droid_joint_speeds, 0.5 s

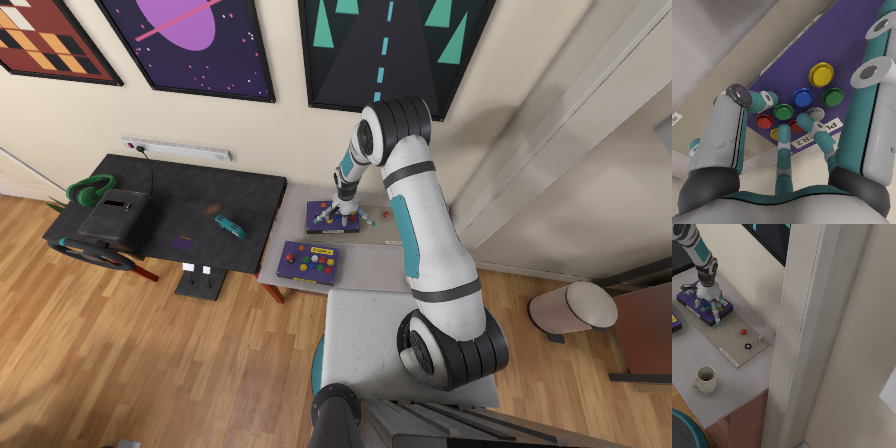R joints -21 58 98 0 24 20, 550 188 60, 0 0 -100, 100 0 0, 35, tips 0 -26 146, 112 -36 130, 15 20 146, -15 21 146, -112 -36 130. Torso joints 696. Camera 8 192 970, 48 3 -87, 6 -100 0

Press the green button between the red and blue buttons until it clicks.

[0.01, -0.04, 0.02, 0.00, 0.02, -0.01, 0.94, 0.000, 0.028, 0.000, 0.000, 0.000, 0.000, -0.016, -0.025, 0.000, 0.019, -0.025, 0.001, 0.000, 0.000, 0.000, 0.000]
